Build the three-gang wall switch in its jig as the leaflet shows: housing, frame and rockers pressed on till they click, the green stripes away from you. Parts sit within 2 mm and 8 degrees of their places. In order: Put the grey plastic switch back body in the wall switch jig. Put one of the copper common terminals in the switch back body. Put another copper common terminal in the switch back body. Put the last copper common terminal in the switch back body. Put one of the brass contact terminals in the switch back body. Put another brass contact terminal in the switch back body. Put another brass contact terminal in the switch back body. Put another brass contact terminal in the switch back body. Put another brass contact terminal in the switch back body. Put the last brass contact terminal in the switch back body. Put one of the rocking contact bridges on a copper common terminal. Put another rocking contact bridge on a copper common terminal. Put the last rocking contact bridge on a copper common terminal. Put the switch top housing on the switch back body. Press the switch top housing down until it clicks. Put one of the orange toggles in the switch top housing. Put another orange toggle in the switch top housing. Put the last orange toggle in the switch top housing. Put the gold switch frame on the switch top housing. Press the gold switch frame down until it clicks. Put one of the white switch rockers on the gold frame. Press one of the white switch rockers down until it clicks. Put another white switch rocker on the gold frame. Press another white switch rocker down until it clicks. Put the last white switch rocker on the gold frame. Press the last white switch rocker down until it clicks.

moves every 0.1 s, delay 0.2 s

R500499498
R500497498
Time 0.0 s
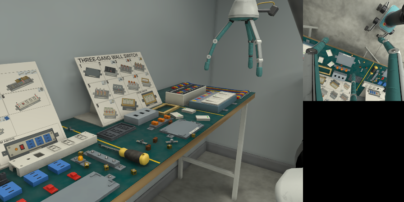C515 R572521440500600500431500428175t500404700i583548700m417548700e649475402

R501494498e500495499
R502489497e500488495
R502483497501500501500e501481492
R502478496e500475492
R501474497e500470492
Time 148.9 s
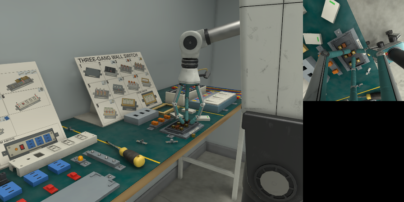C515 R538574466500600501493501400022t500483700i515509699m485509699e621473454

R507485465t500503499i498499499m502499499
R509494456t500500501i500500501m499500501
R508501458499499500500
R506508470
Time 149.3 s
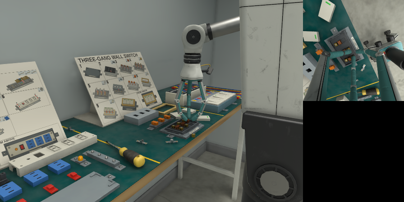C515 R540569457500600501494501400015t500487699i512507699m488507699e624469453

R504511483t500499500
R502509492
R500505497500499500500
hold
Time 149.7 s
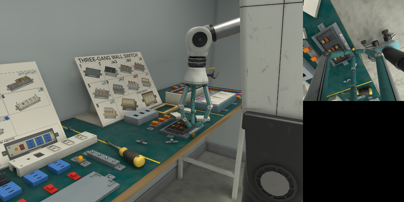C515 R541572449500600500495500400017t500485700i512507700m487507700e625469453

hold
hold
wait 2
R504504498500501500500
R508510497
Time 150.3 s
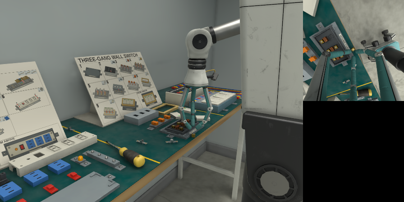C515 R541573449500600500496500400017t500485700i512507700m487507700e624469453

R509515497500502500500
R506517497
R503515498
R501511498
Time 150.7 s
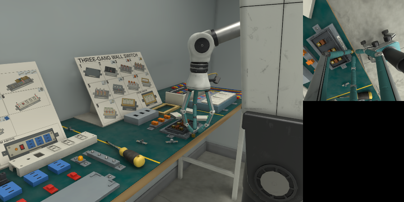C515 R544577449500600500494500400017t500485700i512507700m487507700e625469453

R501506499
hold
hold
hold
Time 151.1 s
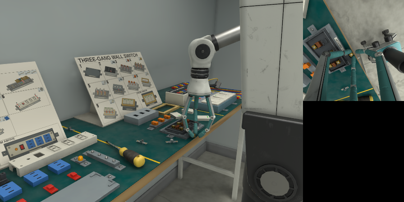C515 R544581449500600500494500400017t500485700i512507700m487507700e624471453

hold
Rt500503500m504498499
hold
Rt500503500
Rt500504500m504498500
Rt500504499m503498499
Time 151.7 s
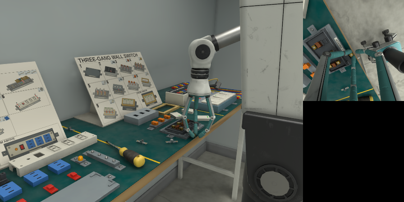C515 R544581449500600500494500400014t500487700i512507700m489506699e624471453

Rt500505499m503498499
Rt500505499
Rt500505498
Rt500505498
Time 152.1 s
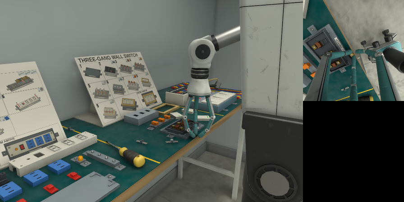C515 R544581449500600500494500400013t500489700i512507700m490507700e624471453

hold
hold
R499489498
R498479498
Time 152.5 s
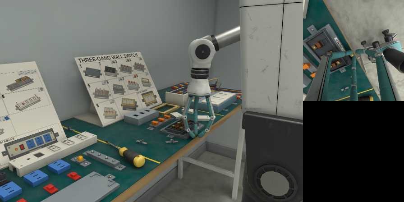C515 R544581449500600500494500400012t500491699i512507700m489508700e624471453

R493472499
R486473499
R472479500
R460486501
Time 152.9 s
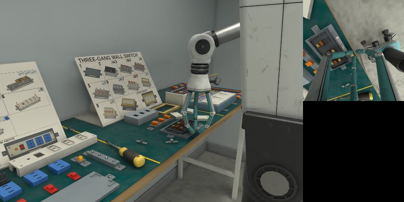C515 R543574449500600500494500400012t500491699i512507700m489508700e625469453

R447492502
R439496502
R439500502
R446505502e452533509
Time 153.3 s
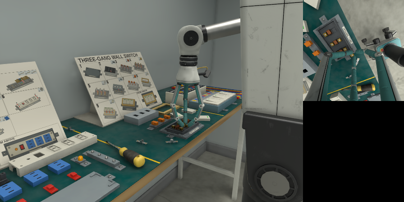C515 R529570450500600500494500400012t500491699i512507700m489508700e613481457

R460512501
R474518500501500500500
R487520499
R495518499
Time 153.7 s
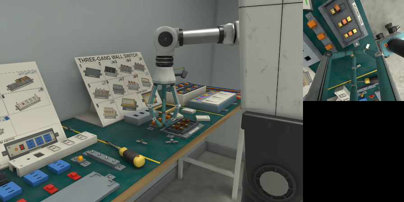C515 R511574451500600499494499400012t500491699i512507700m489508700e599492459

R499512499
hold
hold
hold
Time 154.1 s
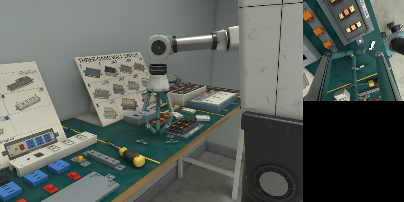C515 R509579451500600500494500400012t500491699i512507700m489508700e597494459

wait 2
R500501498
R500502498
R500503498
R500503499
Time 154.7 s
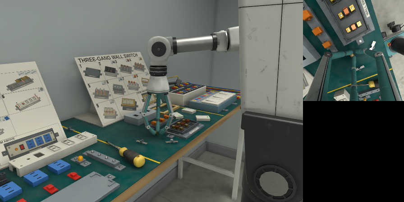C515 R509579451500600500494500400012t500491699i512507700m489508700e597494459

R500503499
hold
hold
hold
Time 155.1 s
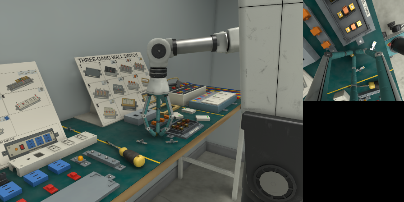C515 R509581451500600500494500400012t500491699i512507700m489508700e597495459

Rt500502500m502498499
Rt500499500m500500501
Ri501501500m499500500
Rt500498500i502501500m498501500
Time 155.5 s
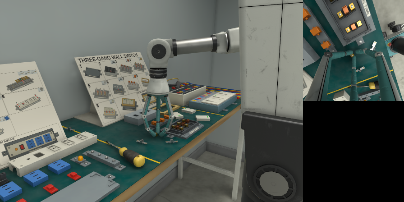C515 R509581451500600500494500400013t500491700i512507700m489509700e597495459

Rt500498500i503502500m498501499
Rt500497500i503502500m497501500
Rt500490500i507504500m493503500
Ri504502500m495502500
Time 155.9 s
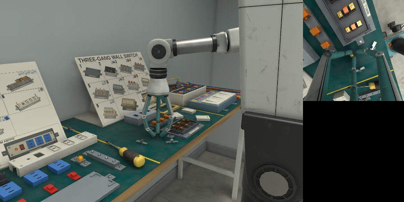C515 R509581451500600500494500400018t500488700i515509700m486510700e597495459

Ri502501500m497501500
hold
Rm500499500
R501499499
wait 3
R500495498t500501500i499499500m501499500
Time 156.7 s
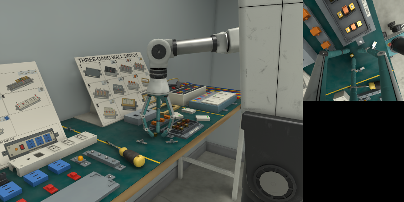C515 R510581451500600500494500400030t500479700i519511700m482511700e597495459

R500491498i498499500
R500486499500498500500
R500484499500495500500
R499482499500482500500
R498483499500468500500
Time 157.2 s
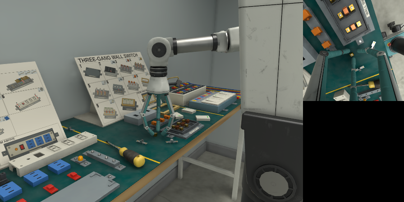C515 R509578451500600500495500400028t500480700i517510700m482510700e597494459

R496486499500454500500
R495490499500449500500
R494495499500454500500
R495498499500465500500
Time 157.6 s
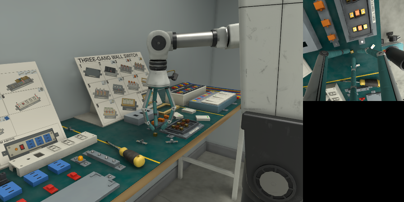C515 R509573451500600500532500405028t500480700i517510700m482510700e596492460

R496499499500479500500
hold
hold
hold
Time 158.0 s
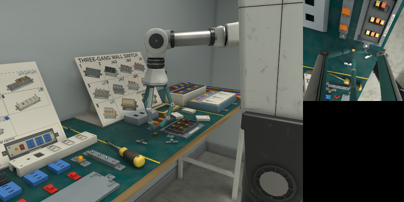C515 R507573451500600500565500424028t500480700i517510700m482510700e595492460

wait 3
R500505498501508500500
R500512497501516500500
R500517496500518500500
R500517497500514500500
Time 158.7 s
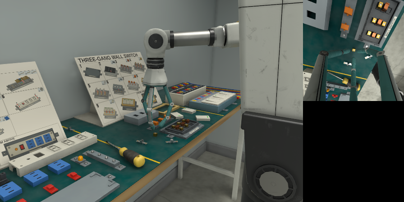C515 R507574451500600500563500422028t500480700i517510700m482510700e594493460

R500514498500508500500
R500510499
R500505499
hold
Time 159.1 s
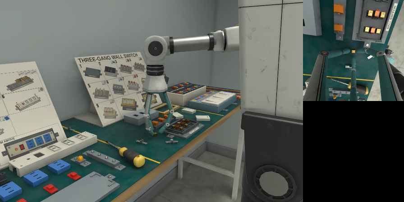C515 R507580450500600500550500414028t500480700i517510700m482510700e594495459

hold
R500499498
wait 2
Rt500505500i495497500m505497500
hold
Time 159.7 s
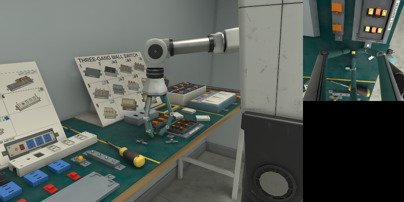C515 R507581450500600500550500413028t500480700i517510700m482510700e594495459

Rt500505500i495497500m505497500
Rt500505500i495497500m505497500
Rt500505500i495497500m505497500
Rt500501500i499499500m505497500
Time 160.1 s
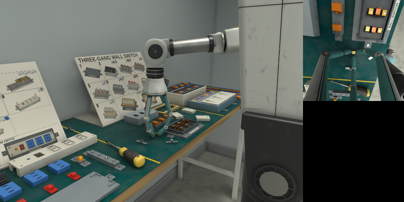C515 R507581450500600500550500413014t500486700i511507700m489507700e594495459

Rm505497499
Rm505497499
Rt500503499i496497498m502499499
Rt500508497i491494496m506496497
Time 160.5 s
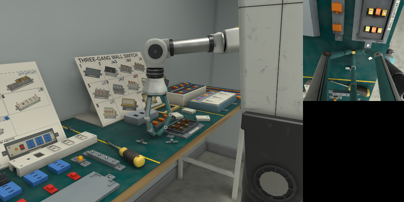C515 R507581450500600500550500413009t500486700i511507700m494503699e594495459

Rt500507498i492495497m505497498
hold
Rt500505499
Rm505497498
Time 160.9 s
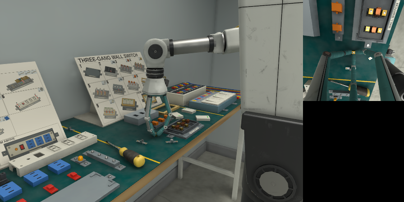C515 R507581450500600500550500413007t500488699i510506700m495503699e594495459

hold
hold
R500489499500496500500
R501479499500490500500
R504471501500481500500t500506498m506497497
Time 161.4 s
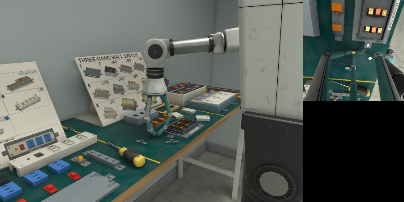C515 R507581450500600500550500413007t500488700i510506700m495503699e594495459

R509469504500472500500i493494497
R517473509500464500500
R525479515500458500500
R538487522500454500500
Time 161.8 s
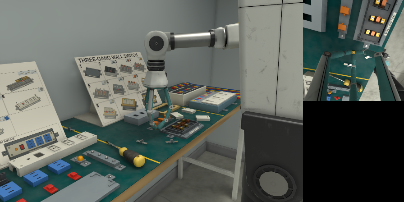C515 R508572451500600500569500427007t500488699i510506700m496503699e597490460

R548493528500452500500
R556497532500451500500
R559498533500452500500
R555500532500455500500
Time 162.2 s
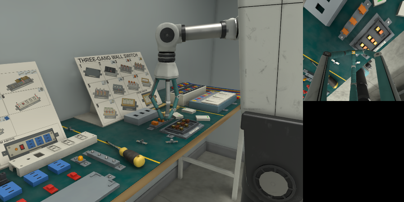C515 R521568459500600500596500472007t500488699i510506700m496503699e611480458

R548502528500459500500
R536508521500466500500
R525513514500474500500
R514516507500484500500
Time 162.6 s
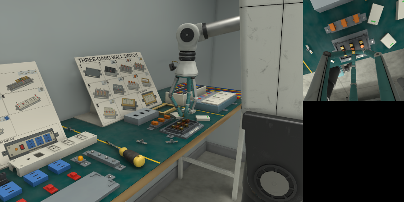C515 R539569470500600500597500523007t500488699i510506700m496503699e623469453

R506515502
R502510499
R500505498
hold
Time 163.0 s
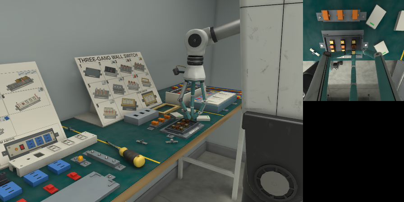C515 R544574473500600500592500540007t500488699i510506700m496503699e624469453

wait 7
R500499498
R500501498
R500503498m505497498
R501504499
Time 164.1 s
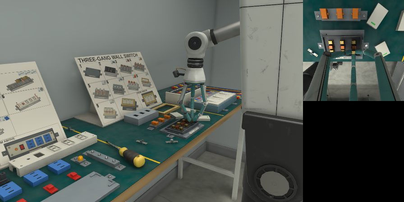C515 R544575473500600500592500540007t500488699i510506700m496503699e624469453

R501504499
R501504499
R500504499
R500503499
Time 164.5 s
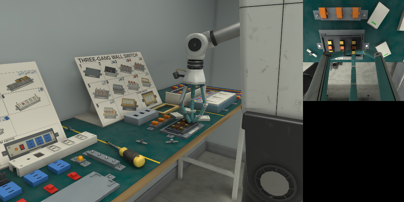C515 R544577473500600500592500540007t500488699i510506700m496503699e624470453

hold
hold
R500500498
hold
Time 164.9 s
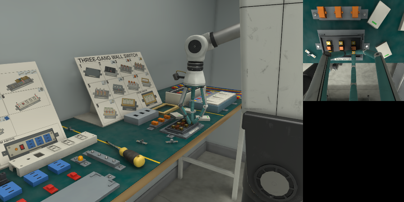C515 R544578473500600500592500540007t500488699i510507700m496503699e624470453

hold
Rt500504499i494496498m503498499
Rt500501500i498498500m501499500
Rt500499500i501500500m499500500
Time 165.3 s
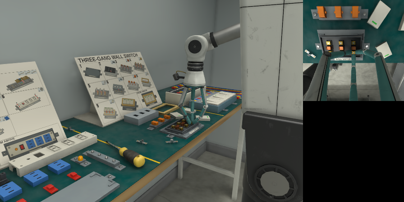C515 R544578473500600500592500540007t500488699i510507700m495503699e624470453

Rt500499500i501500500m499501500
Rt500498500i502501500m498501500
Rt500497500i502501500m497502500
Rt500495500i504502500m493504501
Rt500497500m489506501
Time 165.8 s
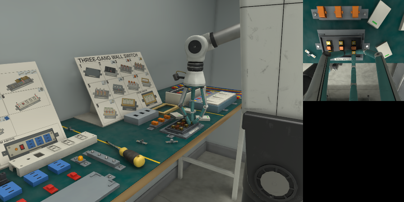C515 R544578473500600500592500540010t500486699i512508700m495504698e624470453

Ri502500500m487507502
Rm487507502
Rm487507503
Rm487507503
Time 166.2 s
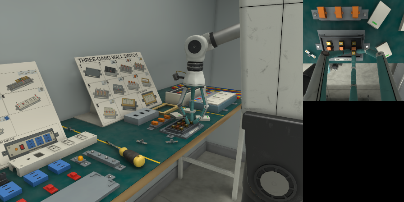C515 R544578473500600500592500540018t500482700i515509700m491506697e624470453

Rm486507504
R502495497m486507504
R502491497m485507504
R502489497m485507505
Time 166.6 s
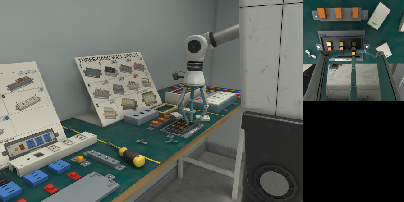C515 R544578473500600500592500540020t500482700i515509700m488507697e624470453

R501489498m495502502
Rm507497499
R499495499m510495498
Rm508496498
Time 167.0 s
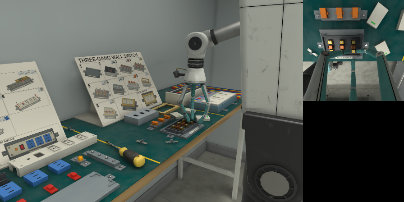C515 R544575473500600500592500540028t500482700i515509700m477513701e625469453

hold
hold
R499490497501501500500t500497500i502501500m498501500
R496483493501503500500t500495500i504502500m496503500
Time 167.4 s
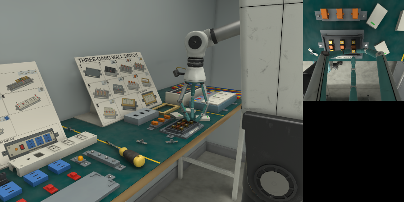C515 R544574473500600500592500540023t500482700i515509700m484509700e625469453

R488481481500505500500
R478485467500507500500
R466491450500509500500
R459496439500510500500
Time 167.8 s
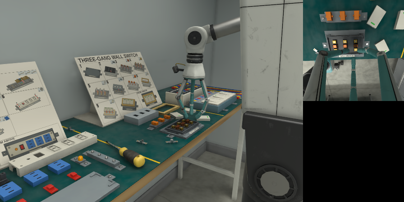C515 R541569468500600500593500536032t500478700i519511700m480511700e624469453

R457498436500511500500e466529513
R459499440500511500500
R466501450500511500500
R473505460500510500500
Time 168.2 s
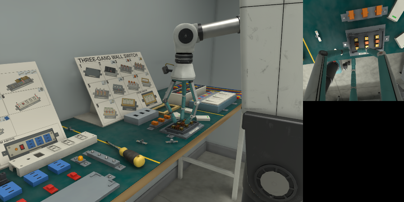C515 R527569448500600501597500524032t500477700i519511700m480512700e613478457

R483509474500508500500
R491511485500505500500
R497509493
hold
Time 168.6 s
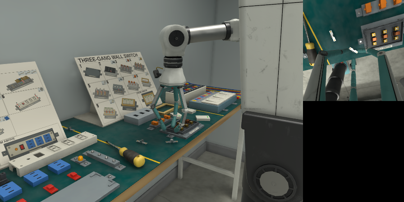C515 R520571438500600501599500514032t500477700i519511700m480512700e605486459

hold
hold
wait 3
Rt500498500
hold
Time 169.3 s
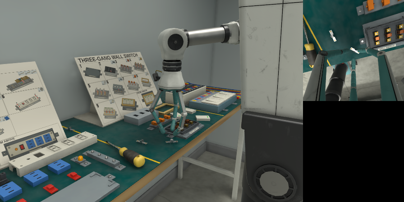C515 R520573438500600500599500514034t500476700i519511700m480512700e604487459

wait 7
R500505499
R500511498
R500517498
R500517498
R500514499
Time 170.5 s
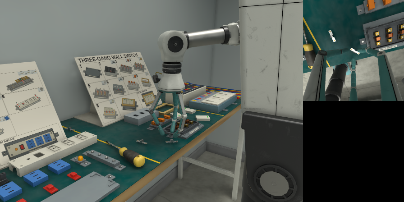C515 R520576437500600500599500514034t500476700i519511700m480512700e604488459

R500510499
R500506498
R500502498
hold
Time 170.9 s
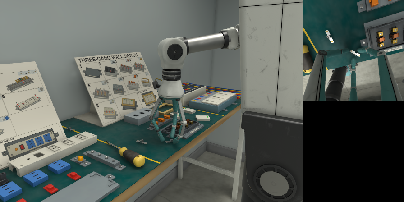C515 R520581437500600500599500514034t500476700i519511700m480512700e604489458

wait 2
Ri493496498m506497499
hold
Rm505497499
Ri495497499m505497499
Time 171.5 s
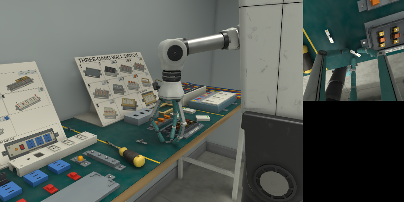C515 R520581437500600500599500514027t500476700i514508699m484509699e604489458

Ri495498499m505497499
Ri495498499m505497499
R500499499i495498499m505497499
Ri496498500
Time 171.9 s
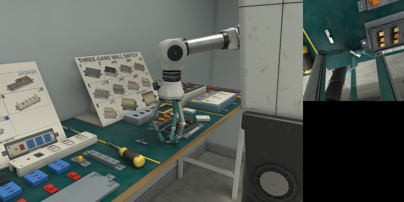C515 R520581437500600500599500514020t500476700i510505698m489506698e604489458

hold
Ri495499500
Ri493499498
Ri491499497
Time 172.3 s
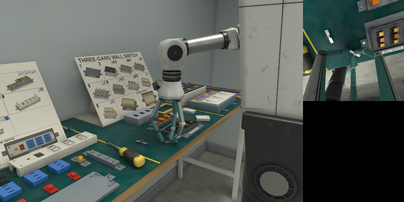C515 R520581438500600500599500514018t500476700i510504699m490505698e604489458

Ri491500497
hold
R500494498500502500500
R500485498500505500500
